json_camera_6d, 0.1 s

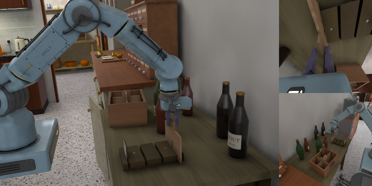R 109 106 885, 6 96 27, -98 11 -18, 21. Base. Camera 467, -6 -96 -27
{"arm": {"position": [0.109, 0.106, 0.885], "rotation": [0.205, 0.252, -0.946, -0.977, 0.109, -0.183], "gripper": 0.021}, "base": [0.000, 0.000, 0.000]}

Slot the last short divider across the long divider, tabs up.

{"arm": {"position": [0.109, 0.106, 0.885], "rotation": [0.206, 0.257, -0.944, -0.977, 0.116, -0.181], "gripper": 0.000}, "base": [0.000, 0.000, 0.000]}
